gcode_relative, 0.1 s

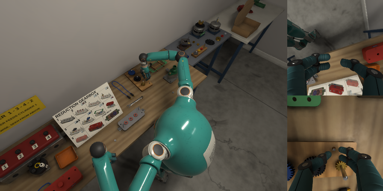R 486 -397 55, -12 -2 -99, -96 27 11, 17, tips 0 -18 146, 12 16 146, -12 16 146. L 297 397 198, -1 0 -100, 62 78 -1, 22, tips 0 20 129, 12 -19 130, -12 -19 130. Base. Camera 10 514 1195, 28 -52 -81, -87 -50 2

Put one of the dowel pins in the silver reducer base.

T1 G91 G1 X0.0 Y0.0 Z-2.5 A0.0 B0.0 C0.0 S17.6
T2 G91 G1 X0.0 Y0.0 Z0.0 A0.0 B0.0 C0.0 S22.2
